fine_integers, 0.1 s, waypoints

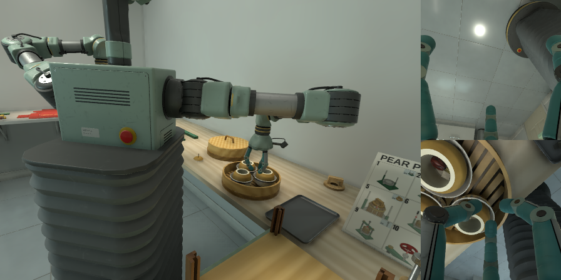R 257 -437 132, 0 1 -100, -82 57 0, 27, tips 0 -22 146, 19 11 147, -19 11 147. L 375 298 351, 0 0 -100, 0 -100 0, 142, tips 0 82 147, 71 -41 147, -71 -41 147. Base. Camera -533 -336 490, 94 12 -30, 14 -99 5
25725,-43717,13235,-14482,27861,76,2750,0,-2187,14642,1896,1053,14679,-1877,1086,14668,37544,29822,35081,-31412,-11,22,14210,0,8200,14657,7109,-4105,14653,-7108,-4105,14653,0,0,0

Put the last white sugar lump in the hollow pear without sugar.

21795,-46896,13303,-14362,27947,-9,2728,0,-2195,14640,1949,1051,14677,-1861,1066,14665,37595,29816,35058,-31413,-7,16,14210,0,8202,14656,7110,-4105,14653,-7108,-4105,14653,30,6,0
